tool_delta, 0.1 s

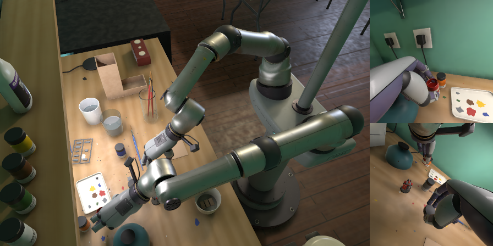R -87 833 467, 0 100 0, -94 0 -34, 25, tips 17 31 137, 24 72 137, 5 73 138, -11 28 71. L -249 814 286, -52 84 15, 55 19 81, 24, tips 17 -30 136, 24 -71 138, 5 -70 137, -11 -28 71. Camera 1690, 0 79 62, 100 0 0

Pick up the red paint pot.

R498498500500500500485t501524492i499488496m500487495r500500500 L501503498500500500486t503471489i499517494m500513494r500500500
